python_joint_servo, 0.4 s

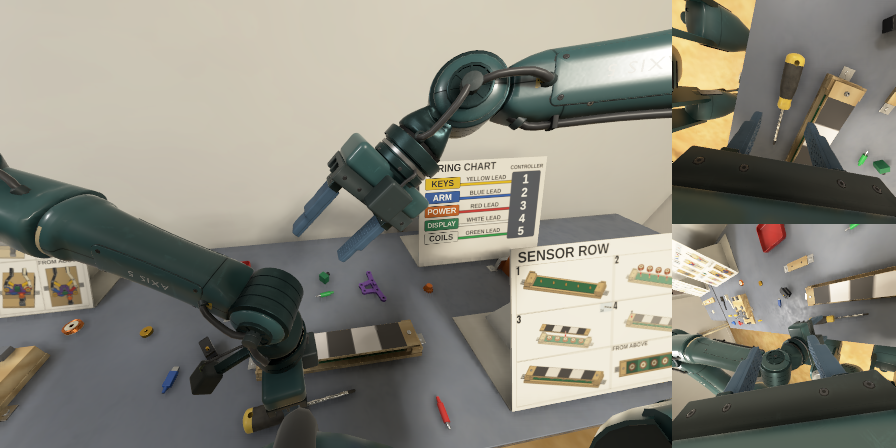R joints 143 43 -120 121 -31 45 54, 345 -29 339, 0 66 -75, 0 -75 -66, 64. L joints 108 18 -113 130 -87 66 -155, 273 37 105, 0 0 -100, 99 12 0, 60. Torso joints 422. Base. Head -8 34. Camera 117 -12 518, 82 -11 -56, -14 -99 0
right.servo_j([2.493, 0.756, -2.100, 2.114, -0.533, 0.782, 0.935])
right.gripper.move(0.064)
left.servo_j([1.882, 0.312, -1.964, 2.263, -1.521, 1.156, -2.713])
left.gripper.move(0.060)
torso.move(0.422)
base.move(0.000, 0.000, 0.000)
head.move(-0.138, 0.600)

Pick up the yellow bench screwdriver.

right.servo_j([2.492, 0.757, -2.099, 2.114, -0.534, 0.783, 0.934])
left.servo_j([1.772, 0.277, -2.070, 2.229, -1.691, 1.100, -2.663])
head.move(-0.137, 0.599)
